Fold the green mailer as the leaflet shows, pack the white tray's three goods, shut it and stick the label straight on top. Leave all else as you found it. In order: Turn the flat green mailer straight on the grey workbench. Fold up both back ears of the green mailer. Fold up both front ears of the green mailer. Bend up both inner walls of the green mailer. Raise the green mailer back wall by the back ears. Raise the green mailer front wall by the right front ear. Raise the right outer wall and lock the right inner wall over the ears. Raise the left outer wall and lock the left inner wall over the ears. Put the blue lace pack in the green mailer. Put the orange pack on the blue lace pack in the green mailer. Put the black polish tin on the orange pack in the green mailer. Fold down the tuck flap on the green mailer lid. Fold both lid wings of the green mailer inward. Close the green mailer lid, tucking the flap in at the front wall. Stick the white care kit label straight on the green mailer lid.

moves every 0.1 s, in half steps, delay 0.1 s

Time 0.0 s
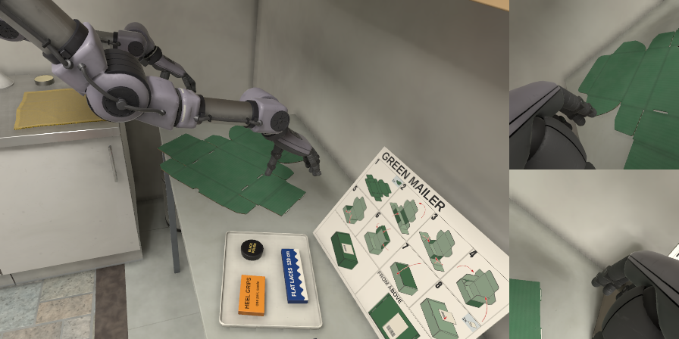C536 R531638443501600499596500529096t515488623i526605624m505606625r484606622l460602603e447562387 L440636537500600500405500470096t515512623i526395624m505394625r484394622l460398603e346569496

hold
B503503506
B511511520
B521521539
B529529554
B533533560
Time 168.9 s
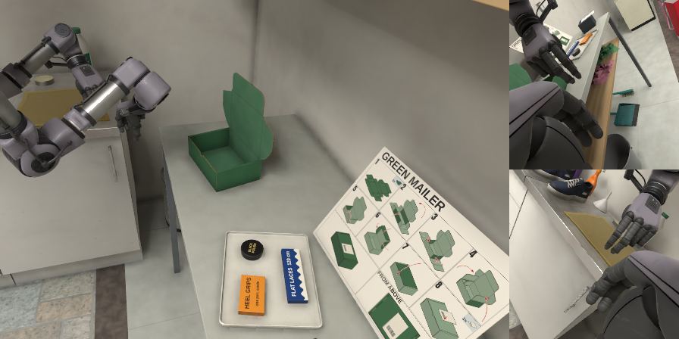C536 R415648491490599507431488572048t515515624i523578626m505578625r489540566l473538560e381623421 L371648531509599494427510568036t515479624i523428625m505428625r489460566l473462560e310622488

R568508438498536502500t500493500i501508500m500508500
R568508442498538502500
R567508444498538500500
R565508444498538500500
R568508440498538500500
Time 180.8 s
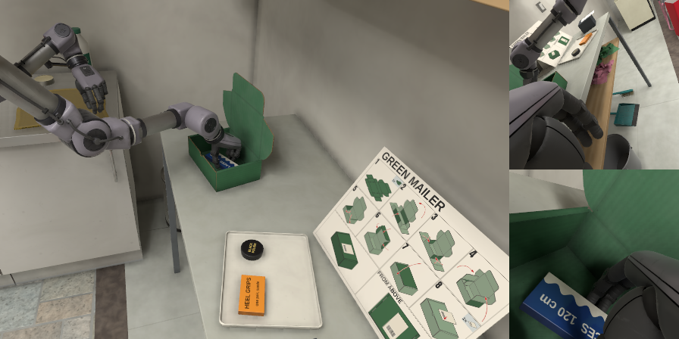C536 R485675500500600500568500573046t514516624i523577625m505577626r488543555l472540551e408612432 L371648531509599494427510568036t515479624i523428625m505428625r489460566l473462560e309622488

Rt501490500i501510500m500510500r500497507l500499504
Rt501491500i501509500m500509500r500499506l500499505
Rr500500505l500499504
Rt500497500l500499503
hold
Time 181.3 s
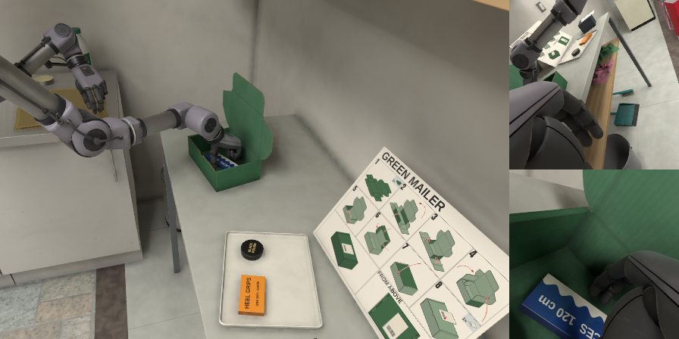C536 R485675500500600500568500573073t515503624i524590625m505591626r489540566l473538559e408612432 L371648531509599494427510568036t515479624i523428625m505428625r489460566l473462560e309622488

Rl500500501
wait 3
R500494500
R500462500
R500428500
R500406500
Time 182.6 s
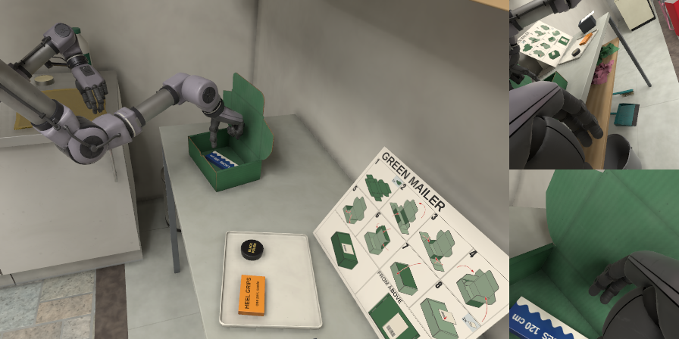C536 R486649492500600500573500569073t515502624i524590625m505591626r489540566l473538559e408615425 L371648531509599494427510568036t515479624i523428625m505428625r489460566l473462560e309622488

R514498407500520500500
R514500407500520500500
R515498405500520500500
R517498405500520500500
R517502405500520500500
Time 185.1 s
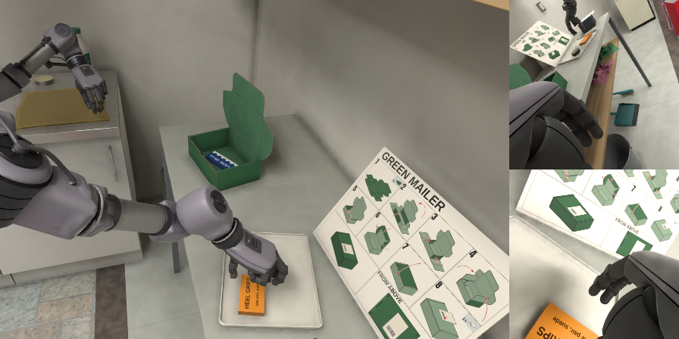C536 R509660374500600500600500496073t515502624i524590625m505591626r489540566l473538559e427569334 L371648531509599494427510568036t515479624i523428625m505428625r489460566l473462560e309622488

R500530500
R500558502
R493566507
R497546506
R502534500
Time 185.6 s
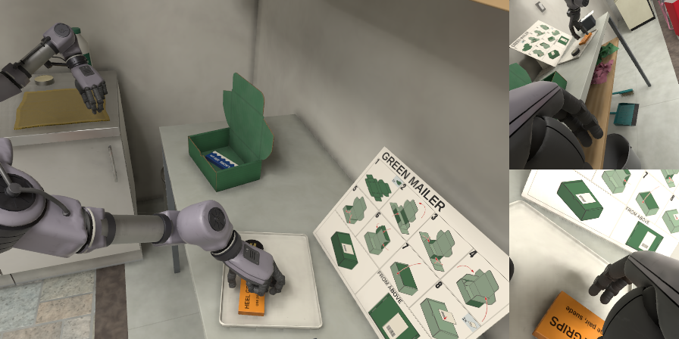C536 R509671375500600500600500496073t515502624i524591625m505591626r489540566l473538559e419588339 L371648531509599494427510568036t515479624i523428625m505428625r489460566l473462560e309622488

R500530500
R498520500
hold
hold
R500500500
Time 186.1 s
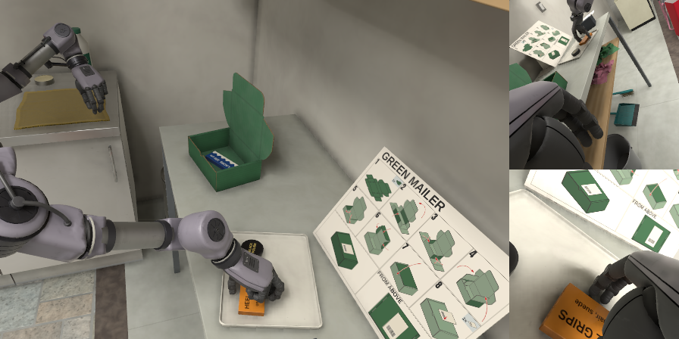C536 R509675375500600500600500496073t515502624i524590625m505591626r489540566l473538559e417593342 L371648531509599494427510568036t515479624i523428625m505428625r489460566l473462560e310622488

Rt500502500i500499500m500499500
Rt500506500i500495500m500495500
hold
Rt500505500i500495500m500495500
Rt500505500i500495500m500495500
Rt500505500i500495500m500495500
Rt500505500i500495500m500495500
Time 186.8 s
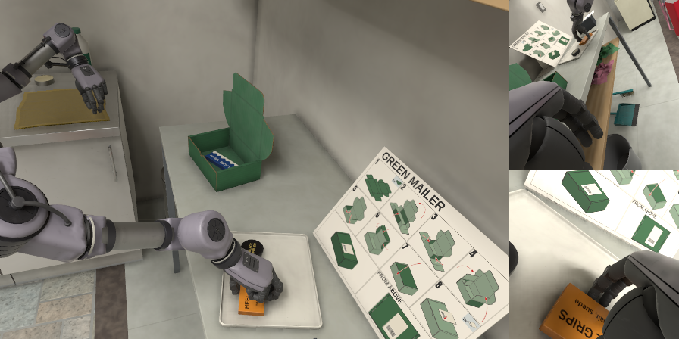C536 R509675375500600500600500496058t515510624i524583625m505584626r489540566l473538559e417593342 L371648531509599494427510568036t515479624i523428625m505428625r489460566l473462560e309622488

Rt500504500i500495500m500494500
Rt500499500i500500499m500494500
Rt500504500i500499500m500499499
Rt500512499i500496500m500497499r500500498l500500498
Rt501519498i499492500m500494498r500500497
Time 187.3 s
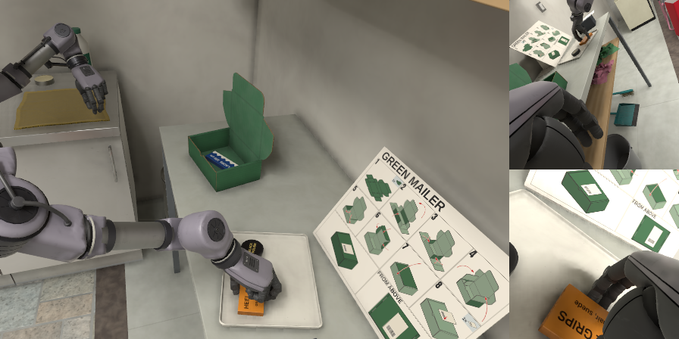C536 R509675375500600500600500496052t515513624i524580625m505580625r489540565l473538559e417593342 L371648531509599494427510568036t515479624i523428625m505428625r489460566l473462560e309622488

Rt501518498m500492498r500500497l500500497
Rt502518498i499490499m500490498r500500497
Rr500500497l500500498
Rr500500497l500500498
Rr500501497l500500498
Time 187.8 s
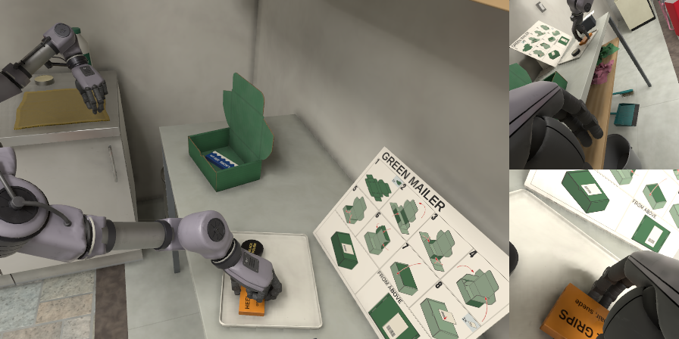C536 R509675375500600500600500496050t515514625i523579626m505579625r489540561l473538556e417593342 L371648531509599494427510568036t515479624i523428625m505428625r489460566l473462560e309622488

R500494500
R502466498t501518497r500501497l500501498
R502434498
R501416508500498500500
R495418528500494500500r500501499l500501498
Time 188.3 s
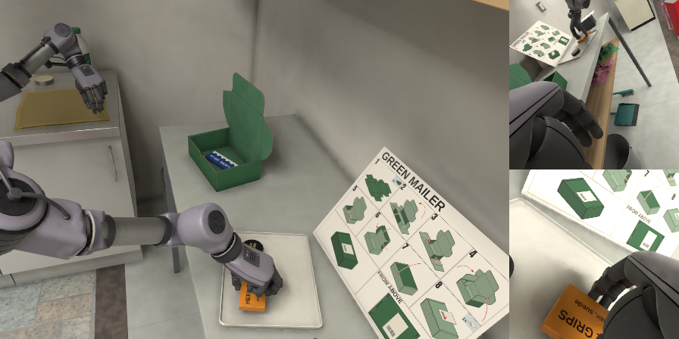C536 R509666375501600500600499496050t515514624i523579626m505579625r488541556l473539553e423578335 L371648531509599494427510568036t515479624i523428625m505428625r489460566l473462560e309622488

R484442563502488502500
R478462592502482502500
R474480604500478502500
R476486608500476500500
R476488610500476500500
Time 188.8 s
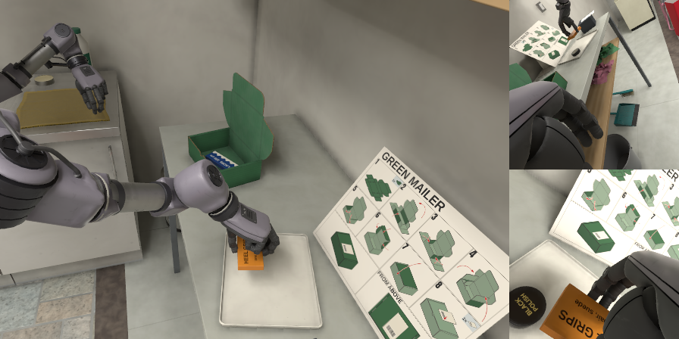C536 R505654394500600500599500510050t515514624i523579626m505579625r488542556l472540551e425579337 L371648531509599494427510568036t515479624i523428625m505428625r489460566l473462560e310622488

R476488610500476500500
R476488608500476500500
R476488610502476500500
R476488610502476500500
R476488608500478500500
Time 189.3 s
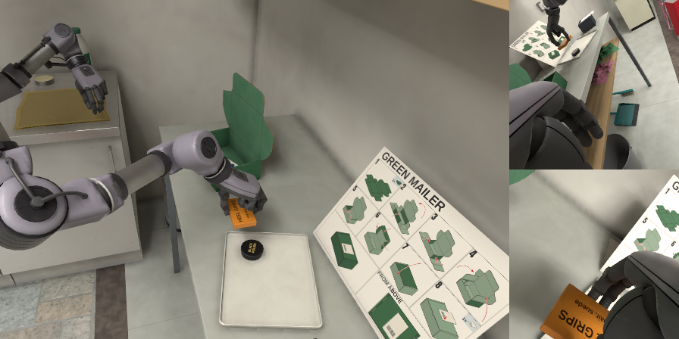C536 R498651423500600500595500531050t515514624i523579626m505579625r488542556l472540551e418605357 L371648531509599494427510568036t515479624i523428625m505428625r489460566l473462560e310622488

R476488608500478500500
R478490608500476500500
R478492608500476500500
R478494608500476500500
R478498610500476500500
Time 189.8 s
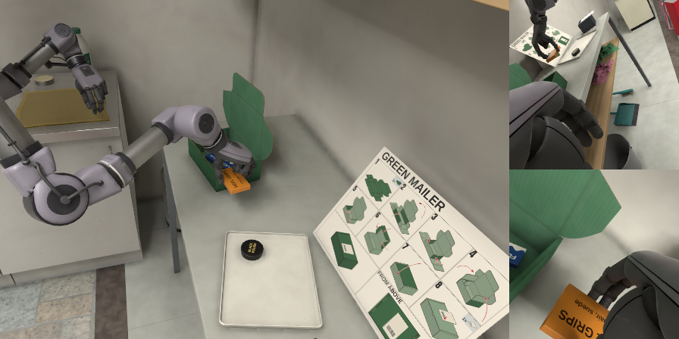C536 R493649451500600500586500550050t515514624i523579626m505579625r488542556l472540551e413618387 L371648531509599494427510568036t515479624i523428625m505428625r489460566l473462560e310622488

R478502608500474500500t503518497r500501500l500501500
R478504608500474498500
R480504611500474498500
R480504609500476500500
R480504609502476500500
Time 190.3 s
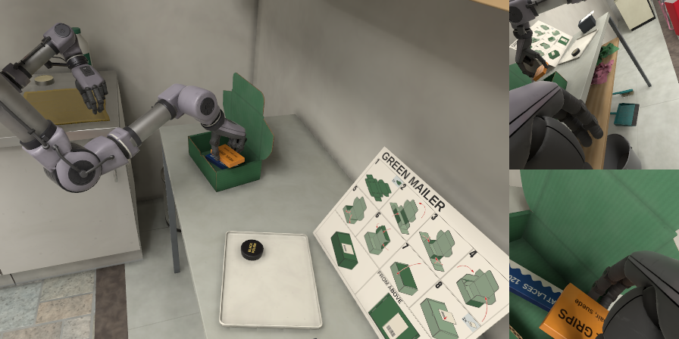C536 R487649480500600500572500569050t516514624i523579626m505579625r488543556l472540551e409618416 L371648531509599494427510568036t515479624i523428625m505428625r489460566l473462560e310622488

R480506607502476500500
R481506601500476500500
R488502563500484500500
R494500526t500518497
hold
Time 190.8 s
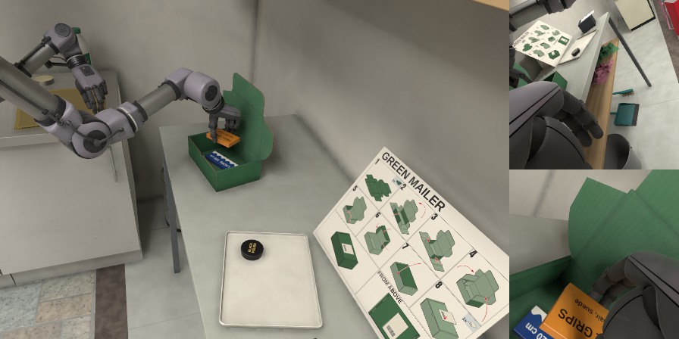C536 R483650503500600500559500581050t516514624i523579626m505579625r488543556l472540551e408612431 L371648531509599494427510568036t515479624i523428625m505428625r489460566l473462560e310622488

hold
hold
hold
R502500498
hold
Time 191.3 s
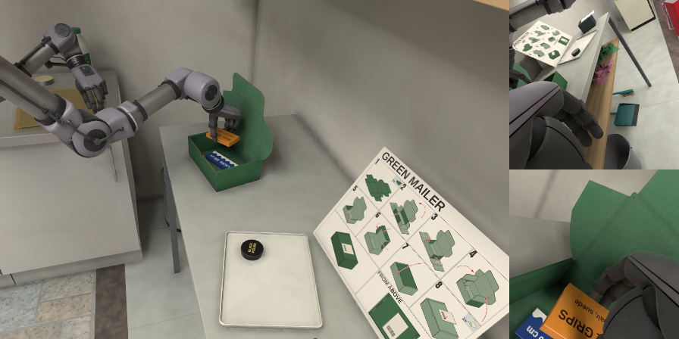C536 R483650503500600500559500581050t515514624i523579626m505579625r488543556l472540551e408612431 L371648531509599494427510568036t515479624i523428625m505428625r489460566l473462560e310622488

hold
hold
R500530498
R502562498
R500580498
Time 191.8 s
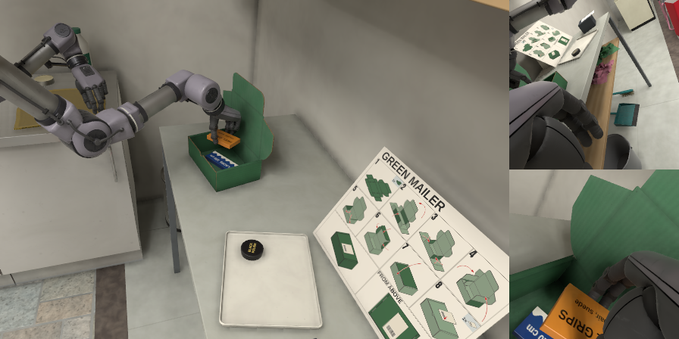C536 R483657502500600500559500581050t515514624i523579626m505579625r488543556l472540551e408613431 L371648531509599494427510568036t515479624i523428625m505428625r489460566l473462560e310622488

R500572500
R500554502
R500536500
R500524500
R500524500
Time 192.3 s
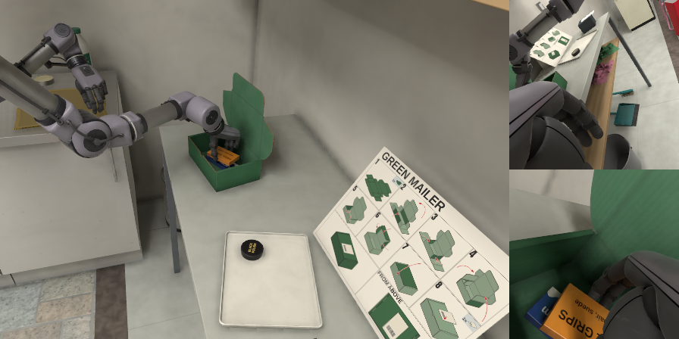C536 R483670502500600500559500581050t515514624i523579626m505579625r488543556l472540551e408612431 L371648531509599494427510568036t515479624i523428625m505428625r489460566l473462560e310622488

hold
R500504500
hold
hold
Rt501509499i500495499m500496499
Rt500501500i500499500m500499500
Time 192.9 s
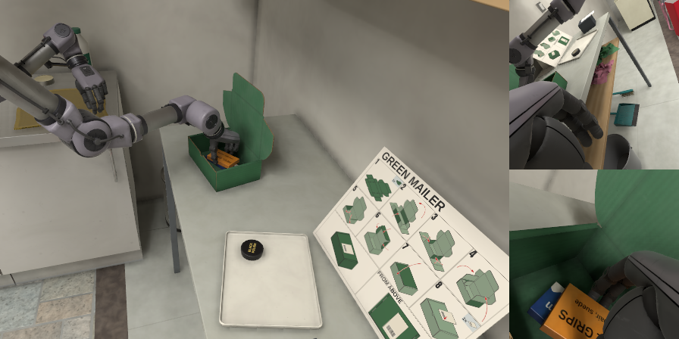C536 R483672502500600500559500581050t515514624i523579625m505579625r488543556l472540551e408612431 L371648531509599494427510568036t515479624i523428625m505428625r489460566l473462560e310622488

Rt500499500i500501500m500501500
Ri500501500
Ri500501500m500501500
Rt500499500i500501500m500501500
Rt500495500i500505500m500505500
Rt500491500i501508500m500508500r500498504l500498504
Rt500491500i501510500m500510500r500499505l500499504
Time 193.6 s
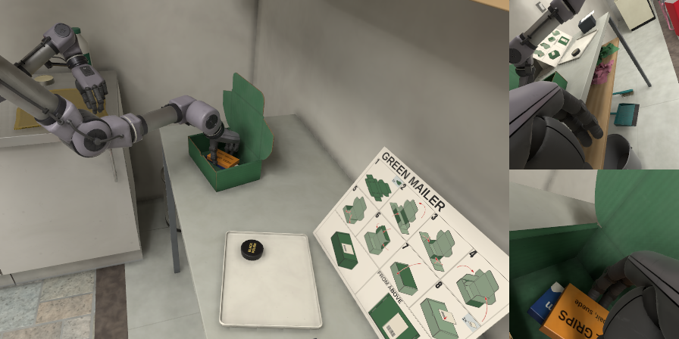C536 R483672502500600500559500581060t515509624i524584626m505584626r488543556l472540551e408612431 L371648531509599494427510568036t515479624i523428625m505428625r489460566l473462560e309622488

Ri501506500m500506500r500499505l500499504
Rr500499505l500499504
Rr500499504l500499504
Rr500499504l500499503
hold
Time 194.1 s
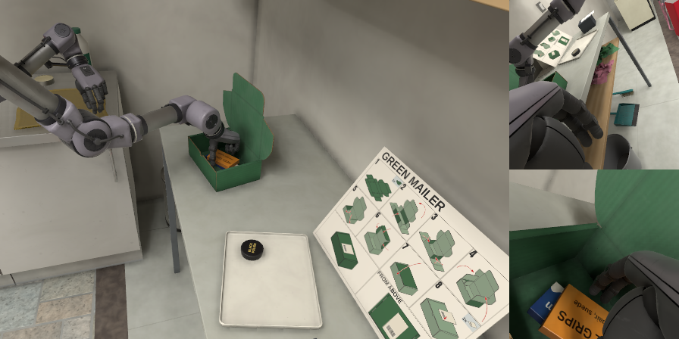C536 R483672502500600500559500581075t515501624i525592626m505592626r489541564l473538558e408612431 L371648531509599494427510568036t515479624i523428625m505428625r489460566l473462560e309622488

hold
hold
R500482500
R500446500
R500418500
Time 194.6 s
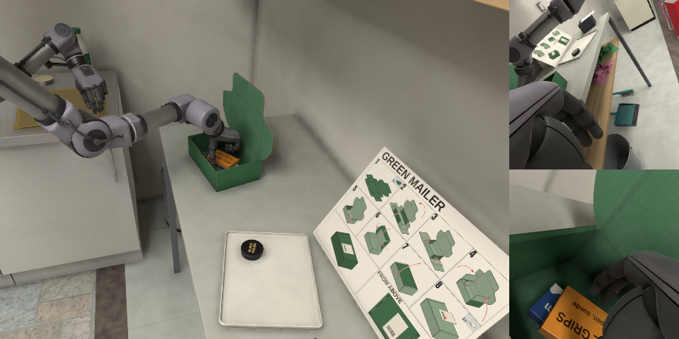C536 R483667502500600500559500581075t515501624i525592626m505592626r489540566l473538559e408613431 L371648531509599494427510568036t515479624i523428625m505428625r489460566l473462560e310622488

R500412500
R505422484500504500500
R514440459500506500500
R520466436500510500500
R525484422500512502500
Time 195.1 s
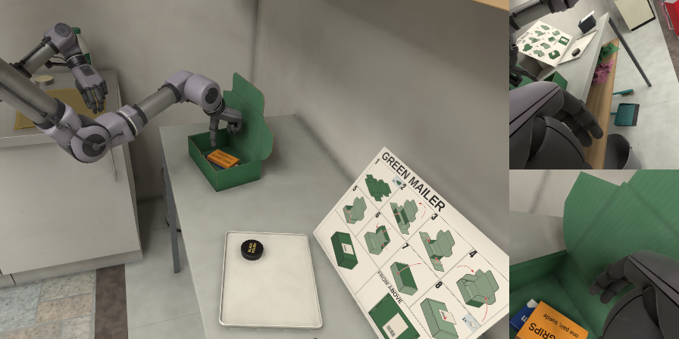C536 R485649495501600500562499578075t515501624i525592626m505592626r489540566l473538559e409615425 L371648531509599494427510568036t515479624i523428625m505428625r489460566l473462560e309622488

R528496418500514502500
R528498416498514500500
R526500416500514500500
R528500414500512500500
R528502414500514500500
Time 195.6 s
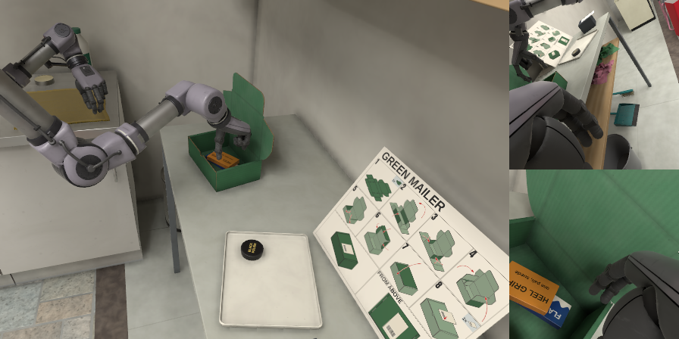C536 R492648473500600500571500570075t515501624i525592626m505592626r489540566l473538559e414617405 L371648531509599494427510568036t515479624i523428625m505428625r489460566l473462560e309622488

R528502412500516500500
R526506410500516500500
R527510404500516500500
R525516404500518502500
R523520402500520502500
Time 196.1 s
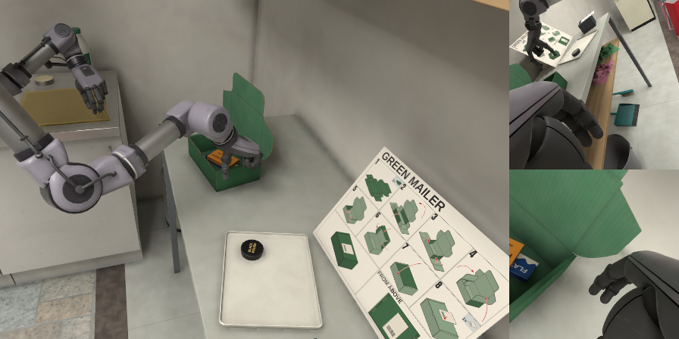C536 R500651446500600500582500557075t515501624i525592626m505592626r489540566l473538559e419614381 L371648531509599494427510568036t515479624i523428625m505428625r489460566l473462560e309622488

R523522400500522500500
R523524400498522500500
R523526402500522500500
R525526398500522500500
R526526396500522500500
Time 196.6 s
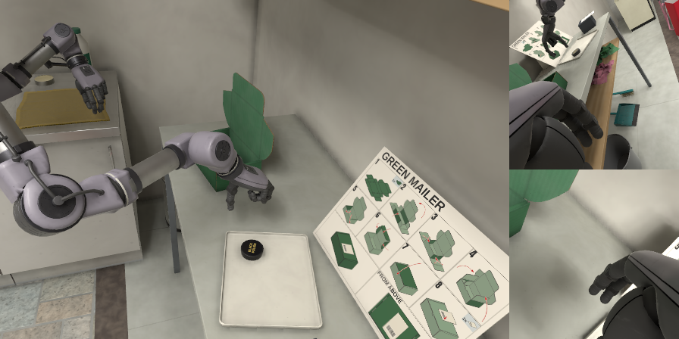C536 R505657422500600500591500541075t515501624i525592626m505592626r489540566l473538559e421603359 L371648531509599494427510568036t515479624i523428625m505428625r489460566l473462560e309622488

R523526400500522500500
R517520423500516500500
R510510459498508500500
hold
hold
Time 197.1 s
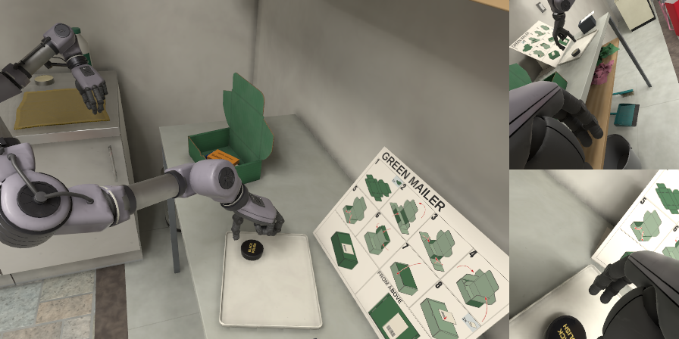C536 R509660407500600500595500531075t515501624i525592626m505592626r489540566l473538559e422596350 L371648531509599494427510568036t515479624i523428625m505428625r489460566l473462560e309622488

hold
hold
R500530500
R498558500
R496562502
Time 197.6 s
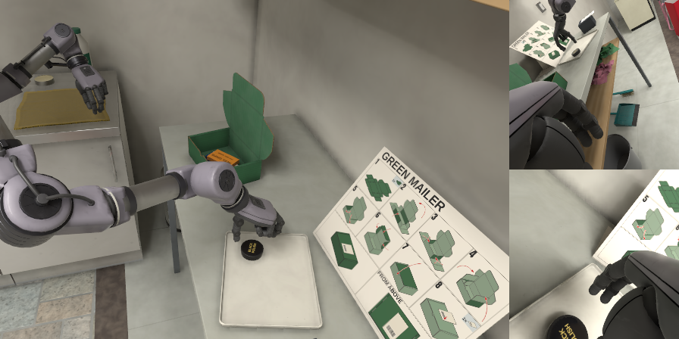C536 R509668407499600500595501531075t515501624i525592626m505592626r489540566l473538559e420601353 L371648531509599494427510568036t515479624i523428625m505428625r489460566l473462560e310622488

R498544500
R502534498500500498500
R500530500
R500520502
R500506500
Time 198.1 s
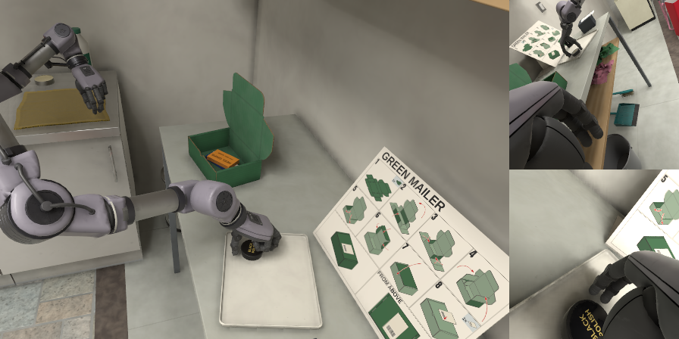C536 R509675407500600500595500531075t515501624i525592626m505591625r489540566l473538559e417606359 L371648531509599494427510568036t515479624i523428625m505428625r489460566l473462560e310622488

hold
hold
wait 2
Rt500503500i500497500m500497500
Rt500505500i500496500m500495500
Ri500496500
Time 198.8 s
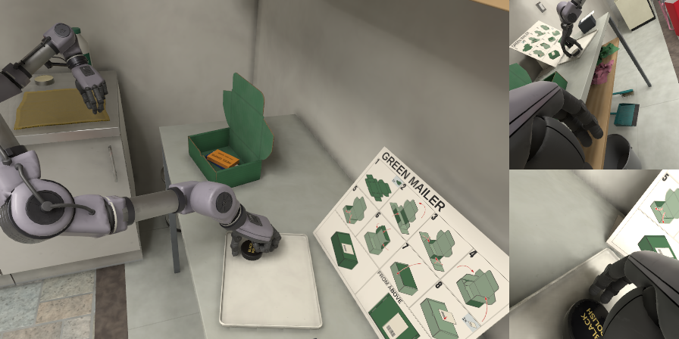C536 R509675407500600500595500531072t515503624i524590626m505590626r489540566l473538559e417606359 L371648531509599494427510568036t515479624i523428625m505428625r489460566l473462560e309622488

Rt500505500i500496500m500495500
Rt500505500i500496500m500495500
Ri500495500m500495500
Rt500504500i500495500m500495500
Rt500504500i500495500m500495500
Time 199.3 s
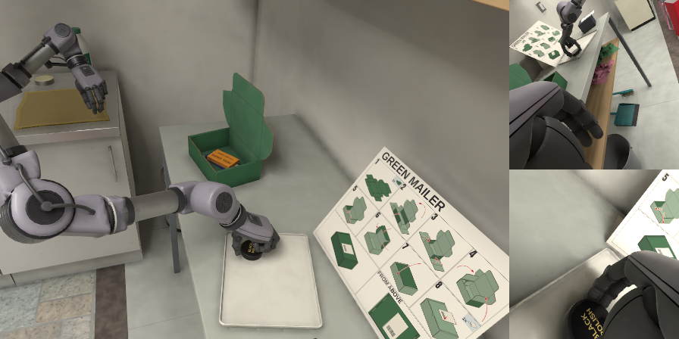C536 R509675407500600500595500531057t515510624i524582626m505581626r489540566l473538559e417606359 L371648531509599494427510568036t515479624i523428625m505428625r489460566l473462560e309622488

Rt500504500i500495500m500495500
Rt500499500i500495500m500499500
Rt501500500i500499500
Rt501508500i500498500m500496499r500500499
Rt501516499i500495499m500493498r500500497l500500498
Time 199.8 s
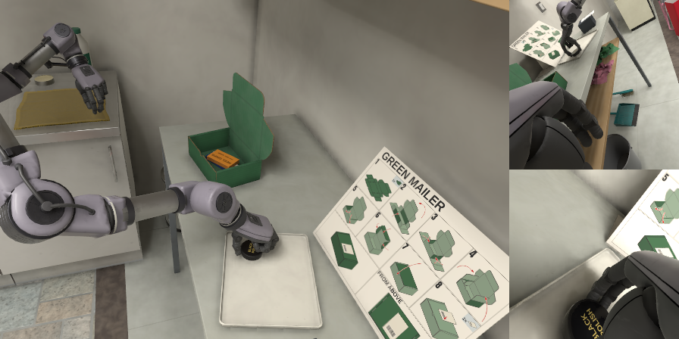C536 R509675407500600500595500531053t515511625i523579626m505579626r489540565l473538559e417606359 L371648531509599494427510568036t515479624i523428625m505428625r489460566l473462560e309622488

Rt501520498i499492499m500491498
Rt501518498r500500497l500500497
Rt501519497i499491499m500490498r500500497
Rl500500498
Rr500500497l500500498
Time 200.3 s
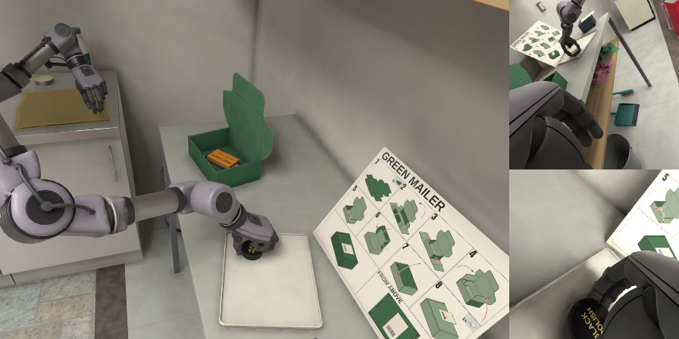C536 R509675407500600500595500531051t515513624i523578625m505578625r489540561l473538555e417606359 L371648531509599494427510568036t515479624i523428625m505428625r489460566l473462560e309622488

hold
R502482500t501518498r500501497l500501498
R502452500
R500428502
R497420510500498500500r500501498l500501498
R491428533500494500500
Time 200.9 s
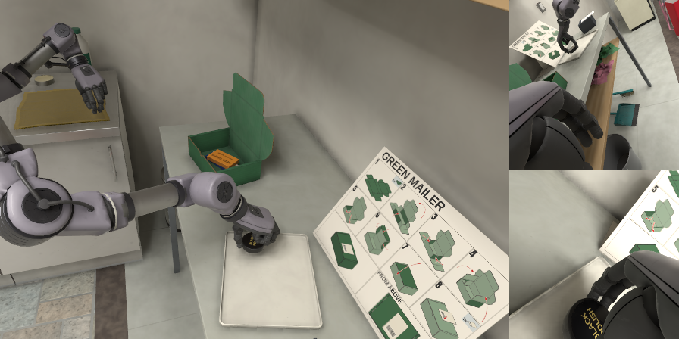C536 R509665407501600500595500531051t515512624i523578625m505578625r488542557l473539553e421599351 L371648531509599494427510568036t515479624i523428625m505428625r489460566l473462560e310622488

R486444563500486502500
R480464587500482502500
R477474598500478500500
R477482598500478500500
R477484600502478500500
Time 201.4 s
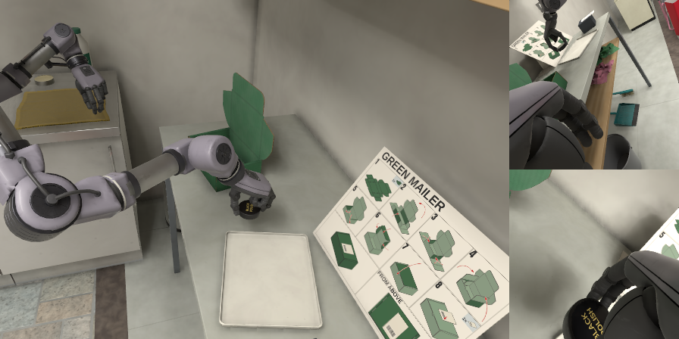C536 R504653426500600500590500544051t515512624i523578625m505578625r488542556l472539551e421606363 L371648531509599494427510568036t515479624i523428625m505428625r489460566l473462560e310622488

R477484600502478500500
R475484602500478500500
R475486602500480500500
R475488602500480500500
R473492600500480500500
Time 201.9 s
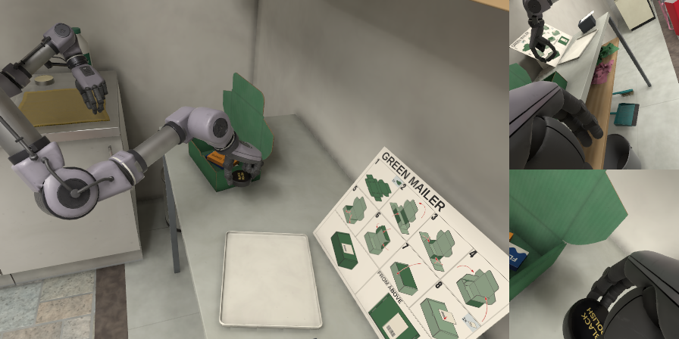C536 R497649455500600500578500562051t515512624i523578625m505578625r488542556l472539551e418615388 L371648531509599494427510568036t515479624i523428625m505428625r489460566l473462560e310622488

R471498600500482500500
R471502598500484500500
R469504602500484500500
R469504600500484500500
R469504600500484500500
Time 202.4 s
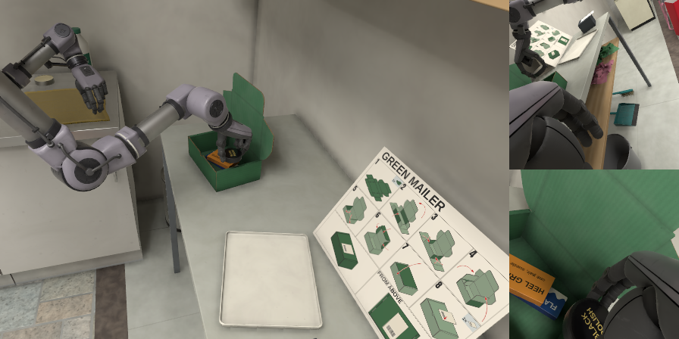C536 R490649479500600500569500573051t515512624i523578625m505578625r488542556l472539551e412617414 L371648531509599494427510568036t515479624i523428625m505428625r489460566l473462560e310622488

R469504598500484500500
R469504602500484500500
R475504578502488500500
R486502539
hold
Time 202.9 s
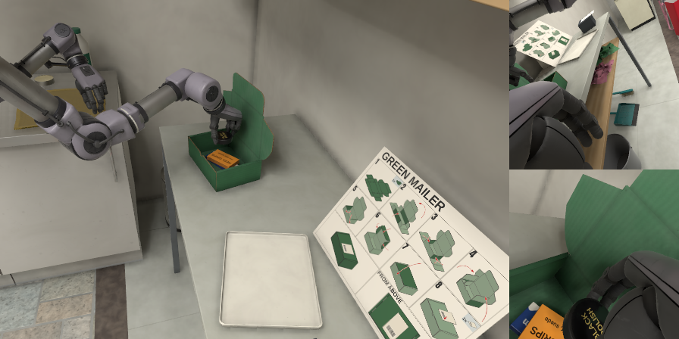C536 R483650503500600500559500581051t515512624i523578625m505578625r488542556l472539551e409612431 L371648531509599494427510568036t515479624i523428625m505428625r489460566l473462560e310622488

hold
hold
R502528498
R502554498
R498566496
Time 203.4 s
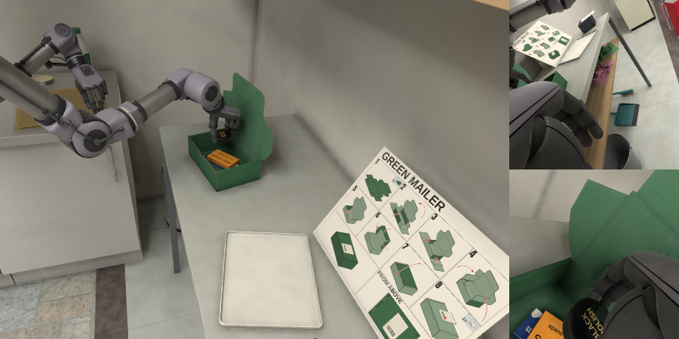C536 R483654502500600500559500581051t515512624i523578625m505578625r488542556l472539551e408613431 L371648531509599494427510568036t515479624i523428625m505428625r489460566l473462560e310622488

R498556500
R500540500
R502528500
R502522500
R500520500
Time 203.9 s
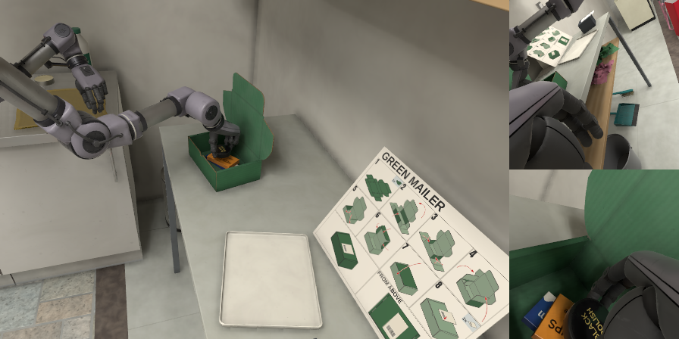C536 R483666502500600500559500581051t515512624i523578625m505578625r488542556l472539551e408613431 L371648531509599494427510568036t515479624i523428625m505428625r489460566l473462560e310622488

hold
R500502500
R500500500
hold
Rt501514498i500494499m500493498l500501500
Rt500505500i500498500m500498500
Rt500499500i500501500m500501500l500499500
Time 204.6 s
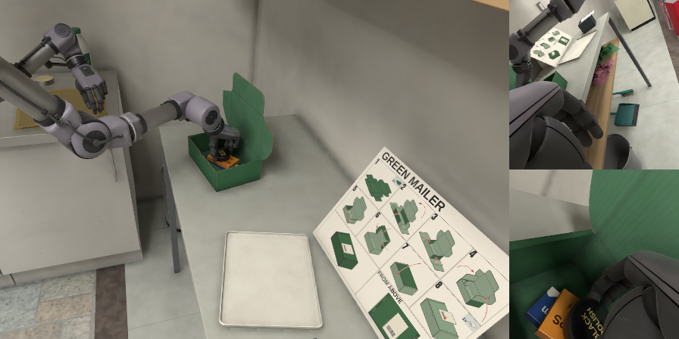C536 R483668502500600501559500581051t515512624i523578625m505578625r488542556l472540551e408613431 L371648531509599494427510568036t515479624i523428625m505428625r489460566l473462560e310622488

Rl500499500
Ri500501500m500501500
Rt500499500i500501500m500501500
Rt500497500i500503500m500503500
Rt500494500i501507500m500507500r500499503l500499502
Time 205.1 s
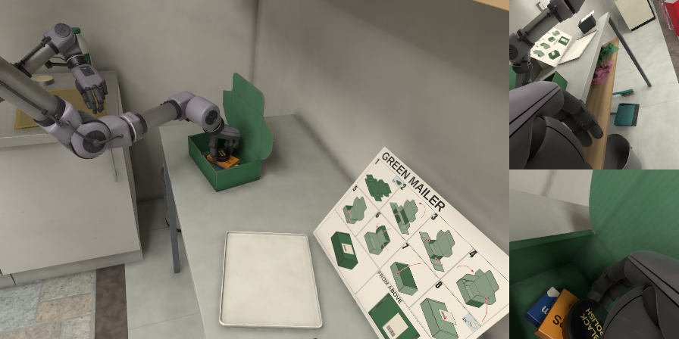C536 R483668502500600501559500581055t514510625i523580625m505580626r488542556l472539551e408613431 L371648531509599494427510568036t515479624i523428625m505428625r489460566l473462560e309622488

Rt500492500i501510500m500510500r500499505l500499505
Ri501509500m500509500r500499506l500499506
Rt501497500r500499506l500499505
Rr500499505
Rl500500502
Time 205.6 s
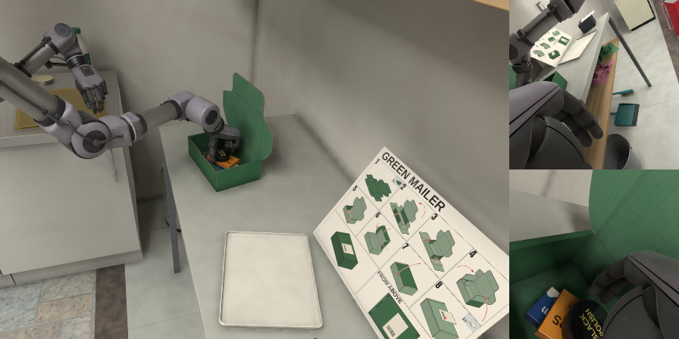C536 R483668502500600501559500581075t515502625i525592626m505592626r489540564l473537558e408613431 L371648531509599494427510568036t515479624i523428625m505428625r489460566l473462560e309622488

Rr500500502
hold
hold
R500494500
R500464500
R500430500
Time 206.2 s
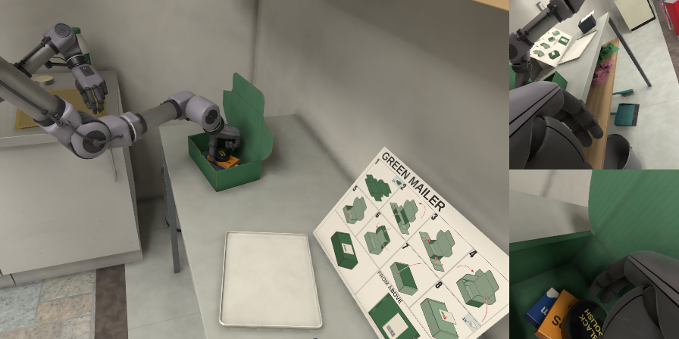C536 R483665502500600501559500581075t515502625i525592626m505592626r489540566l473538559e408613430 L371648531509599494427510568036t515479624i523428625m505428625r489460566l473462560e310622488

R502410500
R500414500498500500500
R500446500
R500480500
hold
